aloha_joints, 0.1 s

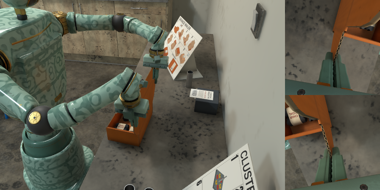R joints 78 22 -48 72 116 -133 -1, 604 -166 174, 0 19 -98, 100 -4 -1, 2. L joints 98 25 -86 67 127 -104 -14, 610 141 175, -2 -17 -99, -100 -2 2, 2. Torso joints 272. Base. Camera 813 -772 758, -23 78 -58, 96 27 -2
[1.712, 0.432, -1.502, 1.163, 2.225, -1.822, -0.246, 0.02, 1.358, 0.392, -0.838, 1.249, 2.025, -2.327, -0.012, 0.02, 0.272, 0.000, 0.000, 0.000]

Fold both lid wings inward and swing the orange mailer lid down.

[1.710, 0.431, -1.504, 1.161, 2.224, -1.818, -0.239, 0.00, 1.354, 0.393, -0.838, 1.254, 2.018, -2.321, -0.006, 0.01, 0.272, 0.000, 0.000, 0.000]
